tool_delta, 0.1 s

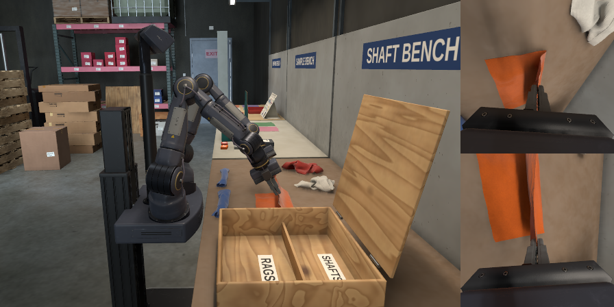R 176 469 1329, 48 87 9, 88 -48 -3, 2. L 187 469 1557, 43 80 -42, 88 -48 -2, 2. Base. Camera 1374, 0 23 97, 100 1 0

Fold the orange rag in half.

R501483504492500499498 L503484504492500504498 B500500500
